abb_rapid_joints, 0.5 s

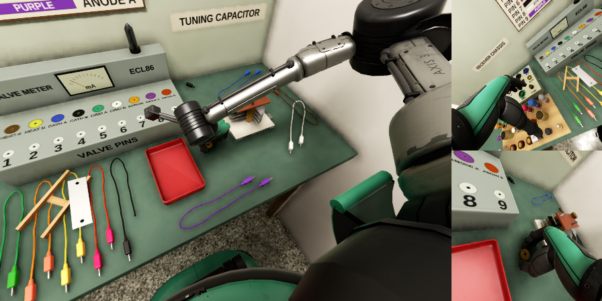R joints 106 42 -121 123 52 -90 134, 442 -171 816, 0 0 -100, 70 -71 0, 28, tips 14 26 124, 24 68 125, 6 69 126, -10 42 58, -22 40 53. L joints 85 127 -52 140 105 -66 20, 320 378 1071, 0 0 -100, -100 0 0, 96, tips 15 12 123, 21 -106 124, 4 -106 125, -13 -107 122, -28 -104 102. Torso joints 221. Base. Head -28 47. Camera 134 -37 1260, 49 -32 -81, -46 -89 7
T_ROB_R: MoveAbsJ [106.4,41.9,-121.1,123.3,51.6,-89.6,133.8], vmax, fine, tool0;
T_ROB_R: g_MoveTo 27.6;
T_ROB_R: Set_thumb [14.2,25.7,124.3];
T_ROB_R: Set_index [23.9,67.8,125.4];
T_ROB_R: Set_middle [5.6,68.8,125.6];
T_ROB_R: Set_ring [-10.2,41.5,58.3];
T_ROB_R: Set_little [-21.8,40.2,53.4];
T_ROB_L: MoveAbsJ [85.3,127.4,-51.6,140.2,104.9,-65.6,19.7], vmax, fine, tool0;
T_ROB_L: g_MoveTo 96.0;
T_ROB_L: Set_thumb [15.1,12.0,123.1];
T_ROB_L: Set_index [21.1,-105.7,124.2];
T_ROB_L: Set_middle [4.0,-106.2,125.3];
T_ROB_L: Set_ring [-12.5,-106.9,121.5];
T_ROB_L: Set_little [-28.1,-104.4,102.2];
Set_torso [221.2];
Set_base [0.0,0.0,0.0];
Set_head [-27.6,47.0];

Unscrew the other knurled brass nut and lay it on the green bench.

T_ROB_R: MoveAbsJ [112.4,45.9,-116.8,125.1,59.9,-94.7,131.7], vmax, fine, tool0;
T_ROB_R: g_MoveTo 28.4;
T_ROB_R: Set_thumb [14.6,25.2,124.3];
T_ROB_R: Set_index [23.8,68.4,125.4];
T_ROB_R: Set_middle [6.5,69.2,125.5];
T_ROB_R: Set_ring [-10.1,40.3,64.9];
T_ROB_R: Set_little [-21.6,39.7,57.1];
T_ROB_L: MoveAbsJ [85.2,127.4,-51.8,140.3,104.8,-65.5,19.7], vmax, fine, tool0;
Set_torso [222.0];
Set_base [-0.1,0.0,0.0];
